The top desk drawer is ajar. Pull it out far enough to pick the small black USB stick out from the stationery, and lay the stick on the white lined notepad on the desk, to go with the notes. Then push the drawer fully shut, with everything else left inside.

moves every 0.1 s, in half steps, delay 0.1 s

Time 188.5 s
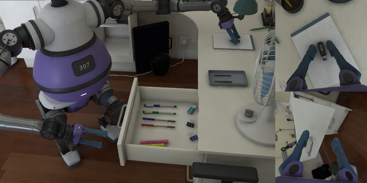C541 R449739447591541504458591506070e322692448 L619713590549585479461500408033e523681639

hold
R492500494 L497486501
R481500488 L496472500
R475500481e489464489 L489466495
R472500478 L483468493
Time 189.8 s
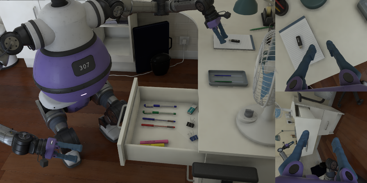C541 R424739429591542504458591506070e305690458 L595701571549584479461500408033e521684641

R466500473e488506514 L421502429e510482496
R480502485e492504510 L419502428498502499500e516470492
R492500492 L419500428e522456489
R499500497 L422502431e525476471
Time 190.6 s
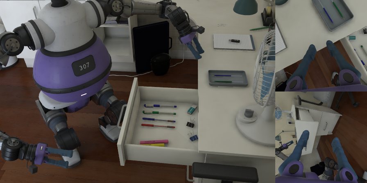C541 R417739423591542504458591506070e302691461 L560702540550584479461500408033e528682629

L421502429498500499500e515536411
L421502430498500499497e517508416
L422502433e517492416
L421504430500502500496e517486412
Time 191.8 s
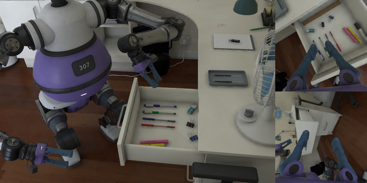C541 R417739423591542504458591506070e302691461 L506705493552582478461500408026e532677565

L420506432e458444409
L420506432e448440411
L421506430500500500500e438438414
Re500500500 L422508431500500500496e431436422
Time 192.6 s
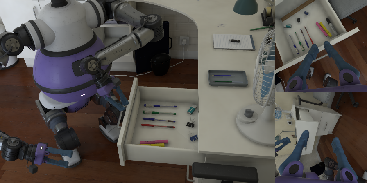C541 R417739423591542504458591506070e302691461 L471709463553582478461500408018e505654528

L449564446
L467582460
L481584473
L492574484e475540492
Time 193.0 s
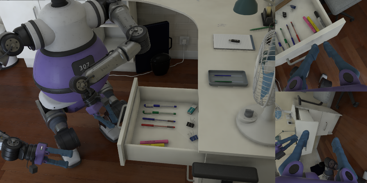C541 R417739423591542504458591506070e302691461 L461723452553582478461501408015e490662519

L498556490e484526496
L500534496
L499516497
L500506500500500500500
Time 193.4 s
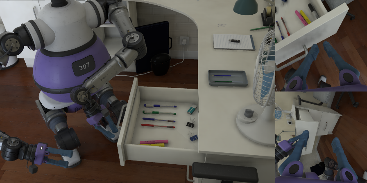C541 R417739423591542504458591506070e302691461 L461734450553582478461500408015e486669518

hold
hold
L512500498
L523500497
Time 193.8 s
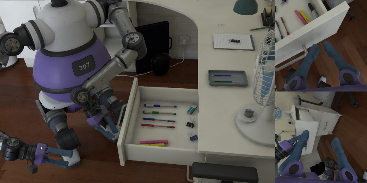C541 R417739423591542504458591506070e302691461 L461734450553582478461500408015e485669518

L535500495
L542498493
L553498492
L569500490
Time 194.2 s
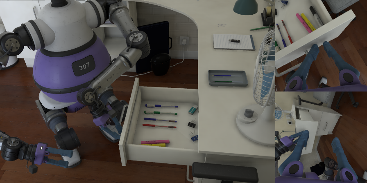C541 R417739423591542504458591506070e302691461 L469734448552582478461500408015e489669519

L583500487
L595500485e541490521
L604500484e539488520
L607498486
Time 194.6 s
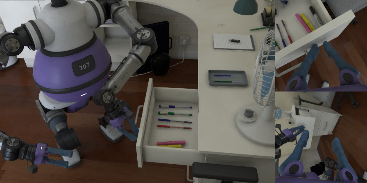C541 R417739423591542504458591506070e302691461 L487734446552582478461500408015e497668523

L607498486
L606498485
L606500485
L606500485
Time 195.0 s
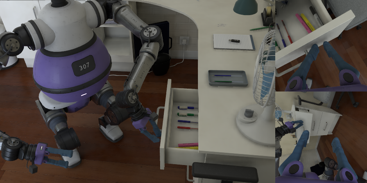C541 R417739423591542504458591506070e302691461 L509734442552582478461500408015e504668528

L603500486
L599500487e502502505
L587500488e496502500
L573500491e493506497
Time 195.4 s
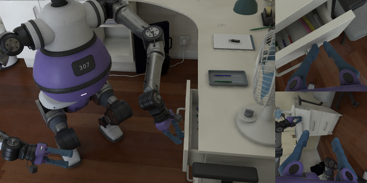C541 R417739423591542504458591506070e302691461 L531734439552582478461500408015e506669529

L553500492
L539500494
L528500496
L520500498
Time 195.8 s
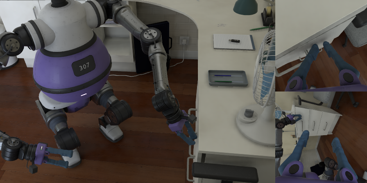C541 R417739423591542504458591506070e302691461 L542734438552582478461500408015e504671528

L519500497
L516500498
L509500499
L509500499
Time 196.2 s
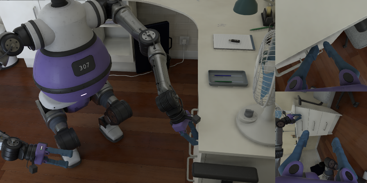C541 R417739423591542504458591506070e302691461 L545734437552582478461500408015e502671527

hold
hold
L498500499498500499503
L484498502498500499512
L461498506
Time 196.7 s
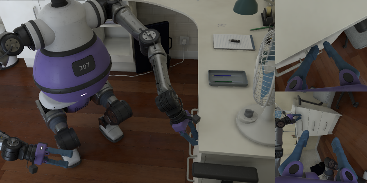C541 R417739423591542504458591506070e302691461 L544734437553582478461500408023e502671527

L443496507500502500520
L431486510
L426476513500500500522e515470506
L429474510e505474498
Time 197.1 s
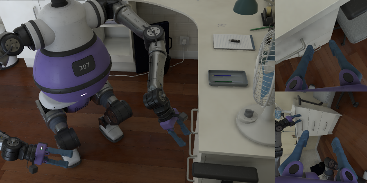C541 R417739423591542504458591506070e302691461 L531732439553582477460499408051e507669530

L440476508502500501509
L458482507
L474486505
L486496503
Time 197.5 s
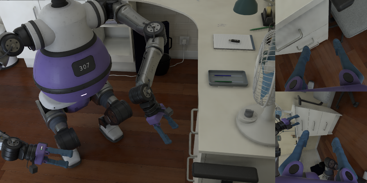C541 R417739423591542504458591506070e302691461 L520727441553582477460500408070e508664530

hold
hold
hold
hold
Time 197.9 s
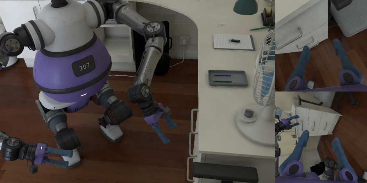C541 R417739423591542504458591506070e302691461 L519727441553582477460500408070e508664530

hold
hold
hold
hold
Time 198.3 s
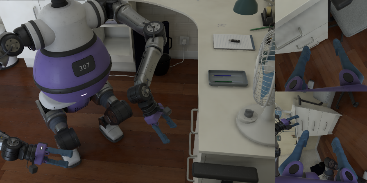C541 R417739423591542504458591506070e302691461 L519727441553582477460500408070e508664530

hold
hold
hold
hold
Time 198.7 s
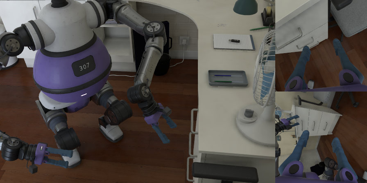C541 R417739423591542504458591506070e302691461 L519727441553582477460500408070e508664530

done
